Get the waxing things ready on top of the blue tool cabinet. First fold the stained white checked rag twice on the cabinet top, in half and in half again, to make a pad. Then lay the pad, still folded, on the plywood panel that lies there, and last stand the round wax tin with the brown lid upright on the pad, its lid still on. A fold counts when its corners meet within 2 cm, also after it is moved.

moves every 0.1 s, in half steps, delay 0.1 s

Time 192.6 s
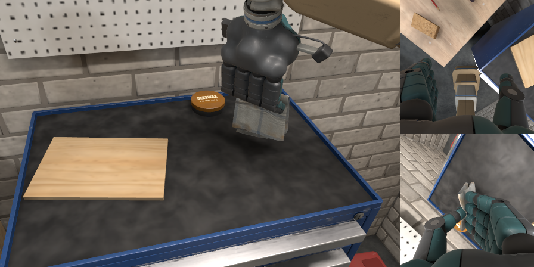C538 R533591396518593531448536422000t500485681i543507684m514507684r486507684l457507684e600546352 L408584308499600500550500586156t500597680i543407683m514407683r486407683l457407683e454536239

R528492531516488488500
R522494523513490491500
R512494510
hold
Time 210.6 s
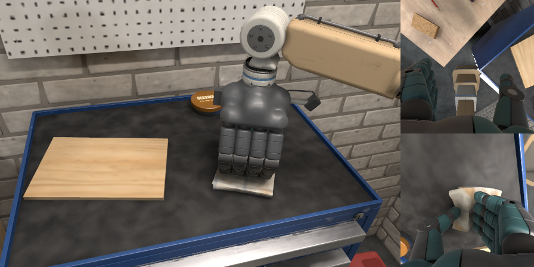C538 R527621378499600495485495401029t500471681i543526684m514526684r486526684l457526684e601560344 L408584308499600500550500586156t500597680i543407683m514407683r486407683l457407683e454535239

R502500494506500500500t500481499i500513500m500513500r500513500l500513500
R500498492504500499500t500478499i500513500m500513500r500513500l500513500
R501498490t500480499l500512500
R501498490502500501500t500490499l500509500
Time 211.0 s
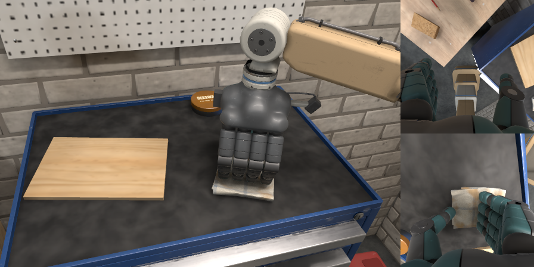C538 R526621378500600498485498401059t500454680i543539684m514539684r486539684l457539684e601560343 L409584307499600500550500586156t500597680i543407683m514407683r486407683l457407683e454535239

R499498489t500501500
R500498487t500505501r500501500
R501500488t500506501l500505500
R501500490t500504500
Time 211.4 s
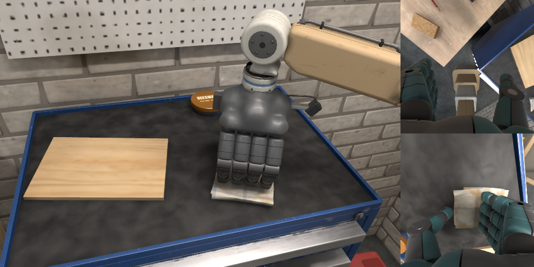C538 R526621376499600498484498401065t500451680i543542684m514542684r486542684l457542684e602561342 L409584307499600500551500586156t500597680i543407683m514407683r486407683l457407683e454535239

R501498490
hold
R502500492
hold
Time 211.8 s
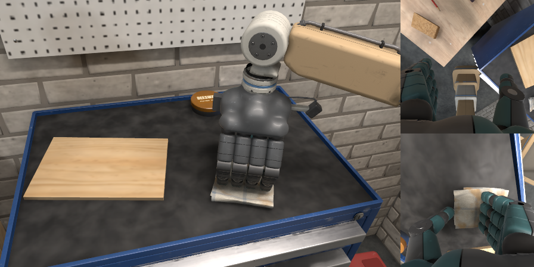C538 R526621375499600498484498401063t500454680i543543683m514543683r486543683l457543683e602561342 L408584307499600500550500586156t500597680i543407683m514407683r486407683l457407683e454535239

Rl500504500
hold
hold
R503482497502500499500t500503500i500497500m500497500r500497500l500499500
R501468496t500509500i500491500m500491500r500491500l500492500
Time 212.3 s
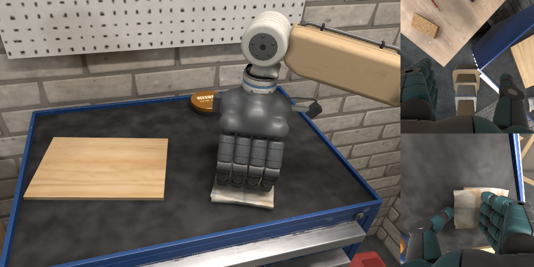C538 R526621374499600498484498401063t500454680i543542683m514542683r486542683l457543683e602562342 L408584307499600500550500586156t500597680i543407683m514407683r486407683l457407683e454535239

R499462489t500512500i500488500m500488500r500488500l500488500
R499466483t500512500i500488500m500488500r500488500l500488500
R497478474504500499500t500512500i500488500m500488500r500488500l500488500
R496490463506500500500t500511500i500495500m500495500r500495500l500495500
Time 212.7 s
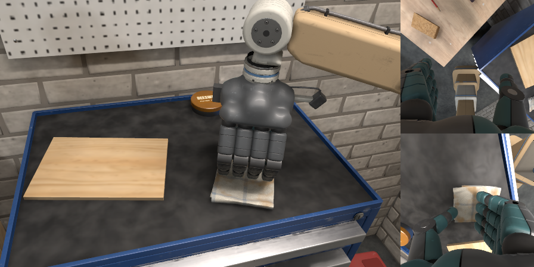C538 R525614372500600500485500401040t500464680i543530683m514530683r486530683l457530683e603558344 L408584308499600500550500586156t500597680i543407683m514407683r486407683l457407683e454535239

R495496461504500499500t500505500i500495500m500495500r500495500l500495500
R494496463504500499500t500505500
R494496463505500497500t500505498i500497499m500497499r500497499l500497499
R495498461505500497500t500502500i500499500m500499500r500499500l500499500
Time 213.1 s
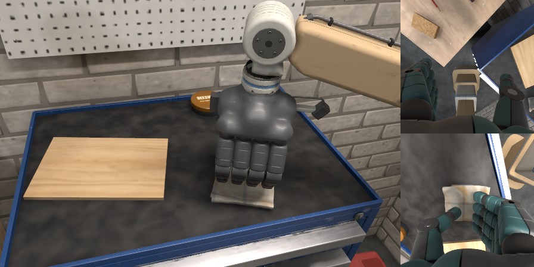C538 R524614364500600504484504401026t500472680i543524683m514524683r486524683l457524683e603562342 L408584307499600500550500586156t500597680i543407683m514407683r486407683l457407683e454535239

R493496460504500499500t500504499i500498500m500498500r500498500l500498500
R495496461504498499500t500508497i500496499m500496499r500496499l500496499
R497498462504498499500t500501500i500499500m500499500r500499500l500499500
R496498463504500499500t500498501i500501500m500501500r500501500l500501500
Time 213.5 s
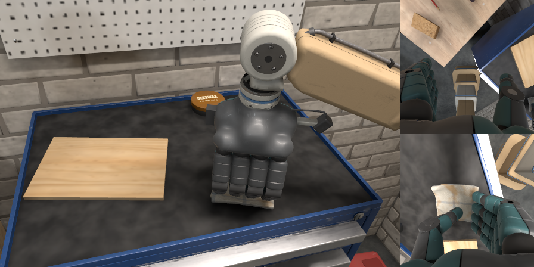C538 R523614356501600508485508401018t500477679i543521683m514521683r486521683l457521683e600569337 L408584307499600500550500586156t500597680i543407683m514407683r486407683l457407683e454535239

R496496478i500502501m500502501r500502501l500502501
R498496491
hold
hold
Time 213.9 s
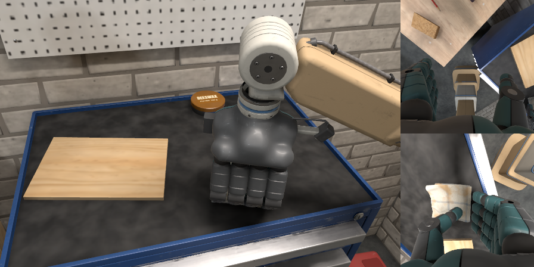C538 R522614353501600509485510402022t500475680i543523684m514523684r486523684l457523684e598574333 L408584307499600500550500586156t500597680i543407683m514407683r486407683l457407683e454535239

R503508497
R501520496
R501522496498500499500
R501518496
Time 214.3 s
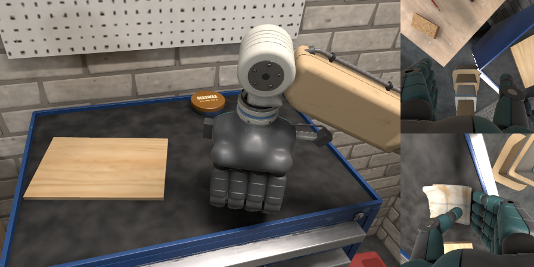C538 R522618353502600509485509402023t500474680i543523684m514523684r486523684l457523684e598576331 L409584308499600500551500586156t500597680i543407683m514407683r486407683l457407683e455535239

R501514496
R501508496
R501502496
hold
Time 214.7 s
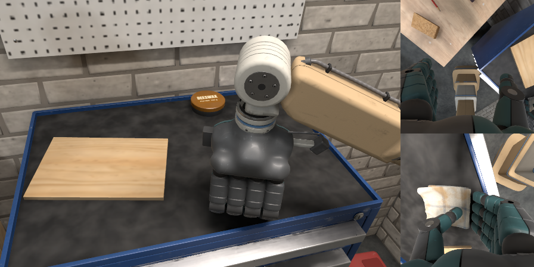C538 R522621353502600508485508401023t500474680i543523684m514523684r486523684l457523684e598578328 L409584307499600500550500586156t500597680i543407683m514407683r486407683l457407683e454535239

hold
R501498502502498501500t500504501i500495500m500495500r500495500l500495500
R502498507504498499500t500504500
R502498507t500505500i500495500m500495500r500495500l500495500
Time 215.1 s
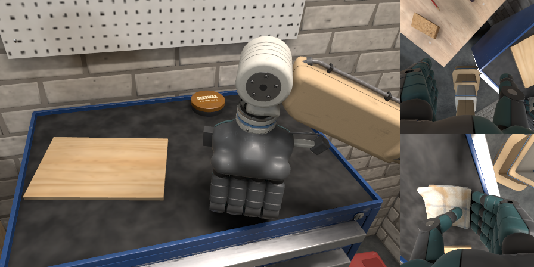C538 R522621353501600509486509401019t500475680i543521684m514521684r486521684l457521684e598578329 L409584307499600500551500586156t500597680i543407683m514407683r486407683l457407683e454535239

R503498505504500499500t500505500i500495500m500495500r500495500l500495500
R503498505506500500500t500505500i500495500m500495500r500495500l500495500
R503498503506500500500t500505500i500495500m500495500r500495500l500495500
R503498503507500498500t500505500i500495500m500495500r500495500l500495500
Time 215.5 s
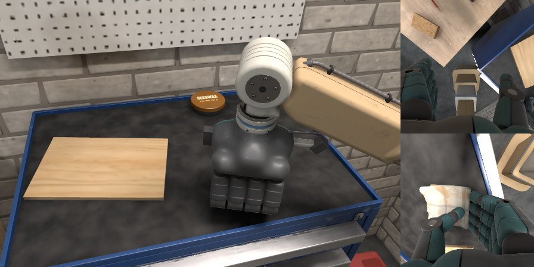C538 R522621355501599512486512402008t500480680i543514684m514514684r486514684l457514684e598578328 L408584307499600500550500586156t500597680i543407683m514407683r486407683l457407683e454535239

Rt500505500i500495500m500495500r500495500l500495500
R502496501t500505500i500495500m500495500r500495500l500495500
Rt500505500i500495500m500495500r500495500l500495500
Rt500505500i500495500m500495500r500495500l500495500
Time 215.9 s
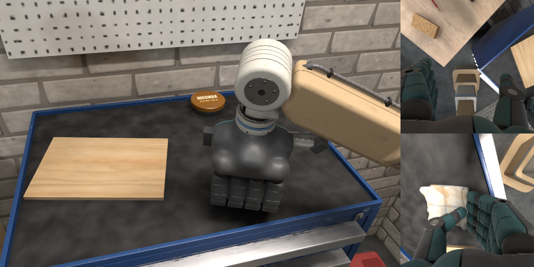C538 R522621356502599514486515402000t500485680i543509684m514509684r486509684l457509684e598579327 L408584308499600500550500586156t500597680i543407683m514407683r486407683l457407683e454535239

R501496496502500501500t500505500i500495500m500495500r500495500l500495500
Rt500504498i500498499m500498499r500498499l500498499
Rt500509496i500496498m500496498r500496498l500496498
Rt500513494i500494497m500494497r500494497l500494497
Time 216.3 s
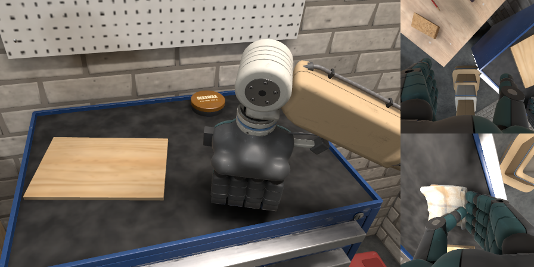C538 R522621356502599515486515402000t500485681i543507684m514507684r486507684l457507684e598580327 L409584307499600500551500586156t500597680i543407683m514407683r486407683l457407683e455535239

Rt500513495
R501492498502500499500
R505474506511496497500
R506454514521490498500
R505446518525482499500
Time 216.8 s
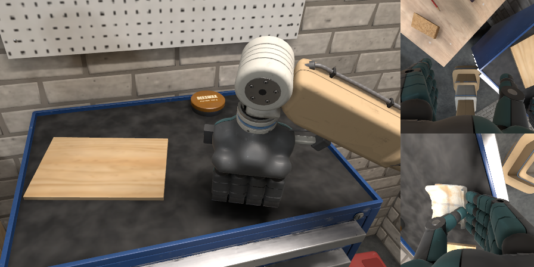C538 R523618357503598521489521403000t500486681i543507684m514507684r486507684l457507684e597580327 L408584308499600500551500586156t500597680i543407683m514407683r486407683l457407683e454535239

R505448518525478499500
R506446521523476498500
R505446520521474500500
R503444520514470502500
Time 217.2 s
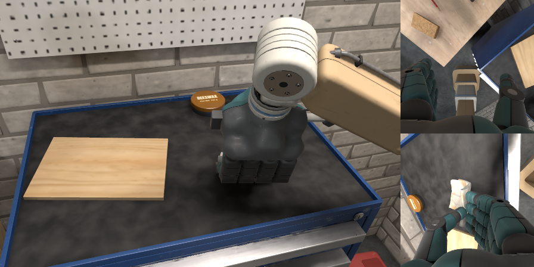C538 R523606362498592538505538408000t500486681i543507684m514507684r486507684l457507684e601576330 L409584307499600500550500586156t500597680i543407683m514407683r486407683l457407683e454535239

R499440516510468501500
R499442510506470502500
R500448506502472501500
R499456502500478500500
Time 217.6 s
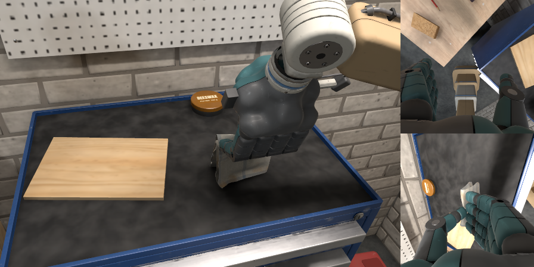C538 R523595366487589543526545414000t500486681i543507684m514507684r486507684l457507684e611556342 L409584308499600500551500586156t500597680i543407683m514407683r486407683l457407683e454535239

R500468500499484502500
R501482498
R501490496500498500500
hold
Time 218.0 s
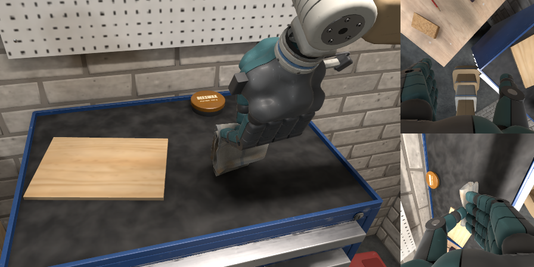C538 R523590367483589541534545417000t500486681i543507684m514507684r486507684l457507684e616533349 L408584307499600500550500586156t500597680i543407683m514407683r486407683l457407683e454535239

R502496499
hold
hold
hold
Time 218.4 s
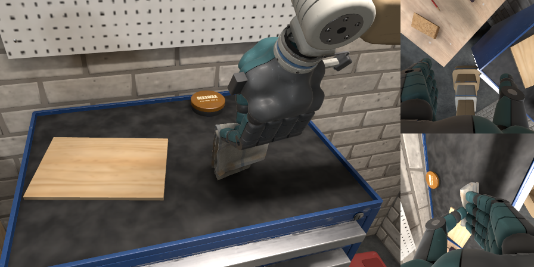C538 R523590367483590541534545417000t500486681i543507684m514507684r486507684l457507684e616533349 L408584308499600500551500586156t500597680i543407683m514407683r486407683l457407683e454535239

R505494497
hold
hold
hold
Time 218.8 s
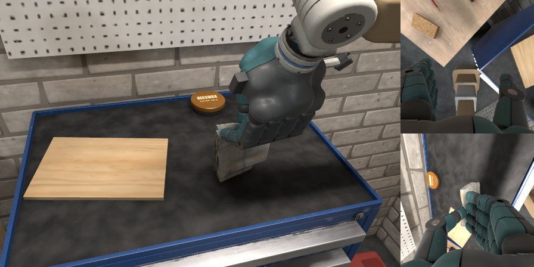C538 R523590367483590541534545417000t500486681i543507684m514507684r486507684l457507684e616532349 L409584307499600500551500586156t500597680i543407683m514407683r486407683l457407683e454535239

hold
hold
hold
hold
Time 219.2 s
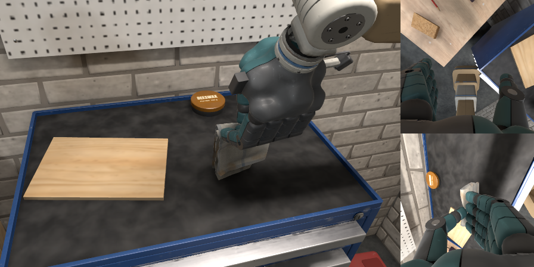C538 R523590367483590541534545417000t500486681i543507684m514507684r486507684l457507684e616532349 L409584308499600500551500586156t500597680i543407683m514407683r486407683l457407683e454535239

hold
hold
hold
hold
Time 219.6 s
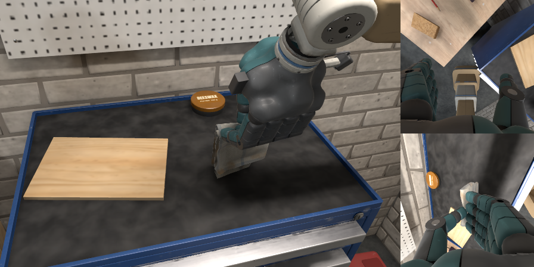C538 R523590367483590541534545417000t500486681i543507684m514507684r486507684l457507684e616532349 L409584307499600500550500586156t500597680i543407683m514407683r486407683l457407683e454535239

hold
hold
R484518535494496498500
R466538573487492494500
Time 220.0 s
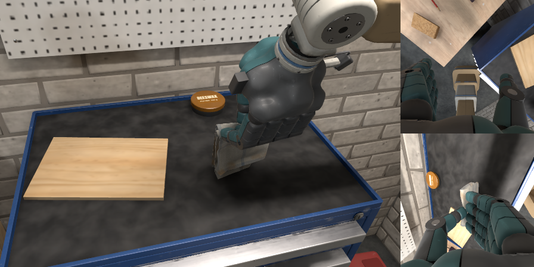C538 R522590368483590541535544417000t500486681i543507684m514507684r486507684l457507684e616532349 L409584307499600500550500586156t500597680i543407683m514407683r486407683l457407683e454535239

R456542587479488492500
R451538588478486491500
R452540578478488489500
R456544566481490488500
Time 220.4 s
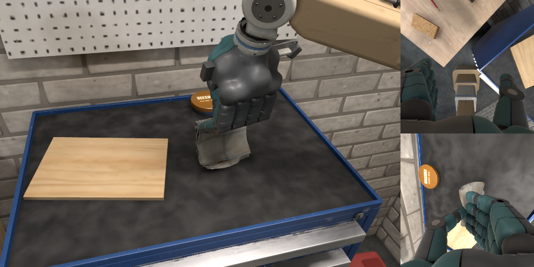C538 R512600387487596524545528415000t500486681i543507684m514507684r486507684l457507684e602551348 L408584308499600500551500586156t500597680i543407683m514407683r486407683l457407683e454535239

R459544555486492492500
R465544548492492493500
R472540538493492494500
R476536531495494496500
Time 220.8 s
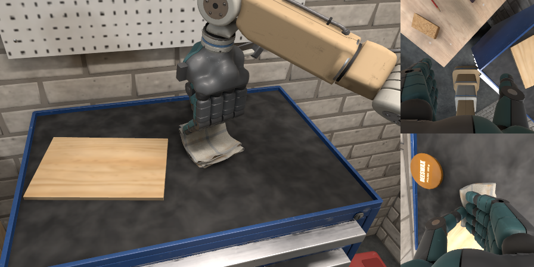C538 R504611400493599512552514416000t500486681i543507684m514507684r486507684l457507684e580561348 L408584307499600500550500586156t500597680i543407683m514407683r486407683l457407683e455536239

R481530524
R487522515
R494510505
hold
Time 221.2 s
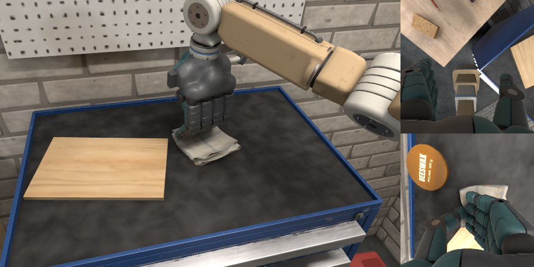C538 R500618405494599509554511416000t500486681i543507684m514507684r486507684l457507684e569563347 L408584308499600500550500586156t500597680i543407683m514407683r486407683l457407683e455536239

hold
hold
R503496497514500508500
R504496493527502516500
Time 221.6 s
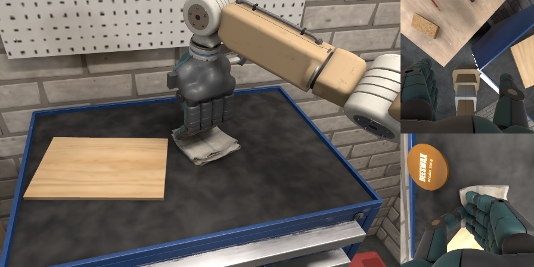C538 R499618405492599511554514417000t500486681i543507684m514507684r486507684l457507684e569564347 L408584308499600500550500586156t500597680i543407683m514407683r486407683l457407683e455536239

R509498490530502517500
R507496492532500520500
R505498491530498519500
R503500490530498519500
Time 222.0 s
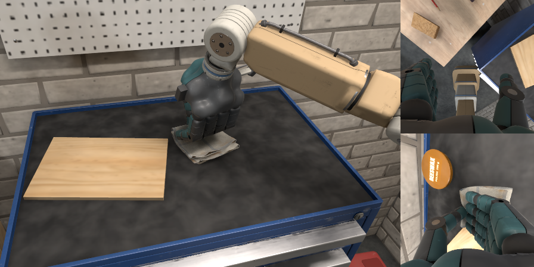C538 R500618404479592534549540423000t500486681i543507684m514507684r486507684l457507684e584568342 L409584307499600500550500586156t500597680i543407683m514407683r486407683l457407683e455536239

R503500490531500522500
R505498491528500519500
R505496491518500511500 L504496493
R502496494
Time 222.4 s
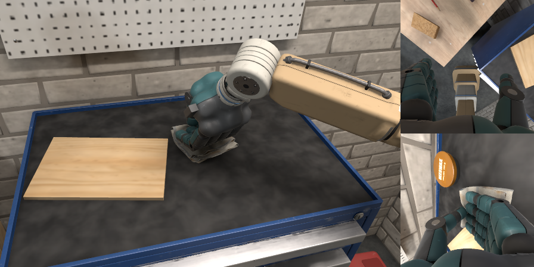C538 R501618403467579552542561433000t500486681i543507684m514507684r486507684l457507684e597573334 L409584307499600500550500586156t500597680i543407683m514407683r486407683l457407683e454536239

hold
hold
hold
hold
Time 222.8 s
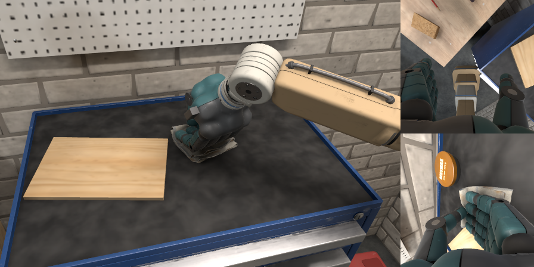C538 R501618403467578553542562434000t500486681i543507684m514507684r486507684l457507684e598574333 L408584308499600500551500586156t500597680i543407683m514407683r486407683l457407683e454536239

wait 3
Rt500511495i500496498m500496498r500496498l500496498
R499498498500498500500t500502497i500504499m500504499r500504499l500504499
R498496499496498499500t500492499i500513500m500513500r500513500l500513500
R498494501493500496500t500488500i500516500m500516500r500516500l500516500
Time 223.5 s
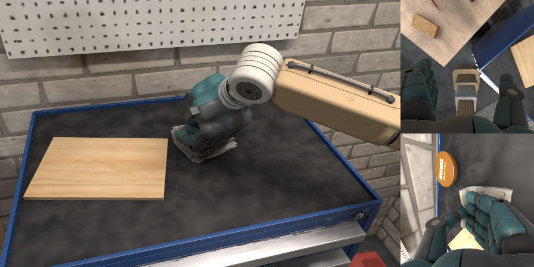C538 R501618403467578553542562434000t500486681i543508684m514508684r486508684l457508684e598574333 L409584307499600500551500586156t500597680i543407683m514407683r486407683l457407683e454536239

R497492503486500490500t500487501i500512500l500512500
R496494505481500486500t500492501
R493494508477500485500t500496500
R495492509473500484500m500501500r500501500l500501500
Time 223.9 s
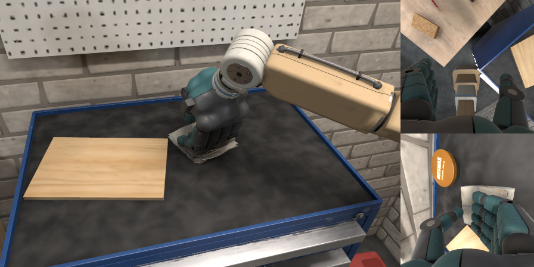C538 R500618404472585544546553429021t500476681i543522684m514522684r486522684l457522684e592572338 L408584307499600500550500586156t500597680i543407683m514407683r486407683l457407683e454536239

R496486505472500483500l500501500
R497480503473500484500
R498474501479502486500
R498472501484502489500
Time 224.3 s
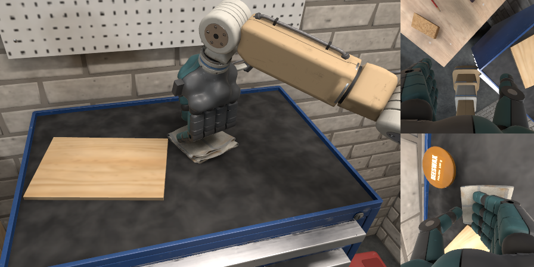C538 R499617406483595525552531420023t500474680i543523684m514523684r486523684l457523684e579566345 L408584308499600500550500586156t500597680i543407683m514407683r486407683l457407683e455536239

R500480500
R501490496499500498500
hold
hold
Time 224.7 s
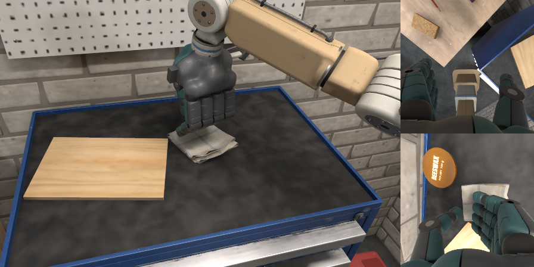C538 R498614407488598518553522418023t500474680i543523684m514523684r486523684l457523684e574563347 L408584307499600500550500586156t500597680i543407683m514407683r486407683l457407683e455536239

R486494525498492499500
R470492552497488497500
R468496547497492497500
R477502529
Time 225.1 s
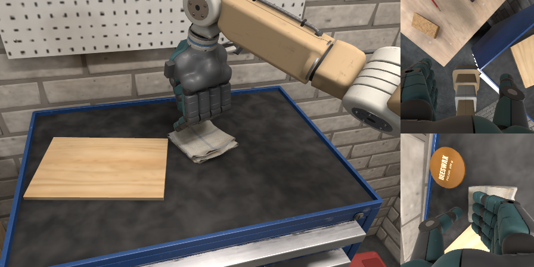C538 R495613413489598516557520420023t500474680i543523684m514523684r486523684l457523684e566561349 L409584307499600500550500586156t500597680i543407683m514407683r486407683l457407683e455536239

R490504512
R500506500
R506506493
R507504492
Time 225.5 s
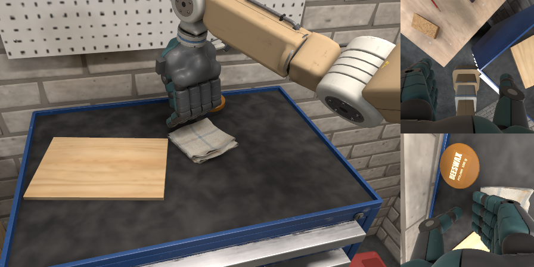C538 R491615417489598515558518421023t500474680i543523684m514523684r486523684l457523684e559559349 L408584308499600500550500586156t500597680i543407683m514407683r486407683l457407683e455536239

R505500491
R505500491
R507498490
R507498490
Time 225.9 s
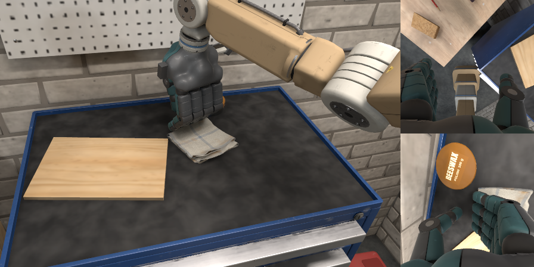C538 R492617416489598515558519421023t500474680i543523684m514523684r486523684l457523684e561560349 L408584307499600500550500586156t500597680i543407683m514407683r486407683l457407683e455536239

hold
hold
R501494496
hold
hold
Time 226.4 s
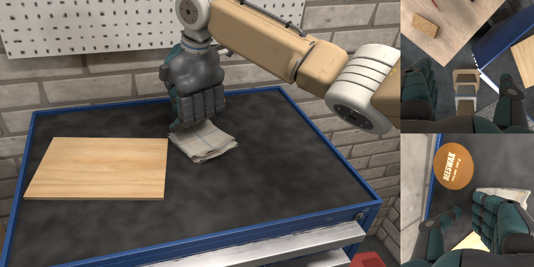C538 R493617415489598515558519421023t500474680i543523684m514523684r486523684l457523684e562561349 L408584307499600500550500586156t500597680i543407683m514407683r486407683l457407683e455536239

R501496498
R500496500
R499498498499498502500
R501500496
R504500495500500500500
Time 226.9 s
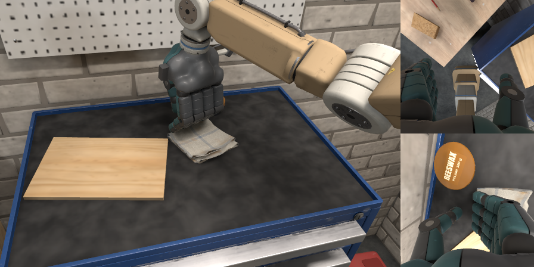C538 R493618415488598515559519421023t500474680i543523684m514523684r486523684l457523684e561561349 L408584308499600500550500586156t500597680i543407683m514407683r486407683l457407683e455536239

R505498491
R505498489
R507498490
hold
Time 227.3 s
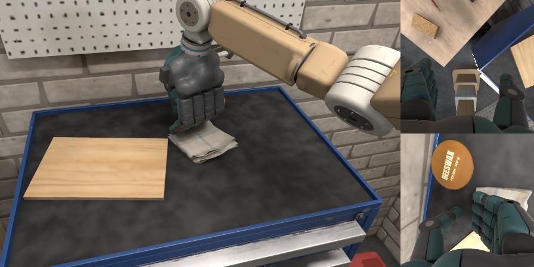C538 R493619415489598515559519421023t500474680i543523684m514523684r486523684l457523684e562561348 L408584308499600500550500586156t500597680i543407683m514407683r486407683l457407683e455536239

hold
hold
R504494493
R507496492500502500500
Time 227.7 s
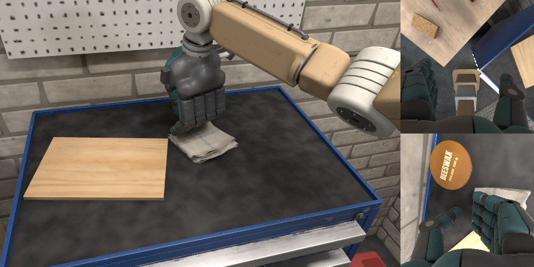C538 R494619414489598515559519421023t500474680i543523684m514523684r486523684l457523684e563562348 L408584308499600500550500586156t500597680i543407683m514407683r486407683l457407683e455536239

R509496490
R507496490
R507496490
R507496490
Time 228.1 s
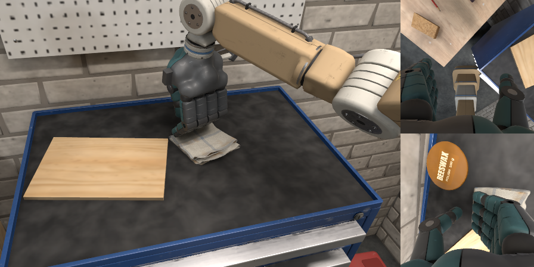C538 R495619413489598515558519421023t500474680i543523684m514523684r486523684l457523684e565562348 L408584307499600500550500586156t500597680i543407683m514407683r486407683l457407683e455536239

hold
hold
hold
R502488494501500498500
R502480492
